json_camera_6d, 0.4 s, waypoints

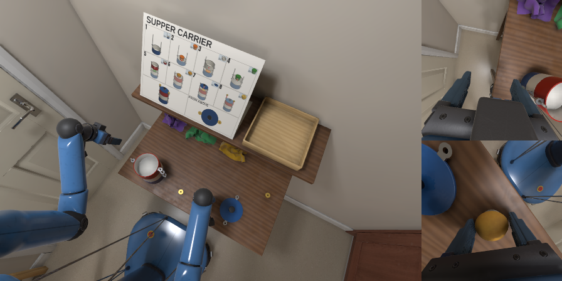R -33 305 974, -2 40 92, -85 48 -23, 65. L -449 -14 918, 14 11 98, 88 44 -17, 80. Base. Camera 1037, 2 -40 -92
{"right": {"position": [-0.033, 0.305, 0.974], "rotation": [0.530, 0.782, -0.327, -0.848, 0.480, -0.227], "gripper": 0.065}, "left": {"position": [-0.449, -0.014, 0.918], "rotation": [0.450, -0.892, 0.039, 0.883, 0.438, -0.172], "gripper": 0.080}, "base": [0.000, 0.000, 0.000]}

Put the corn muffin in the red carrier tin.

{"right": {"position": [-0.033, 0.305, 0.975], "rotation": [0.530, 0.782, -0.327, -0.848, 0.480, -0.227], "gripper": 0.059}, "left": {"position": [-0.449, -0.014, 0.918], "rotation": [0.450, -0.892, 0.039, 0.882, 0.438, -0.172], "gripper": 0.080}, "base": [0.000, 0.000, 0.000]}
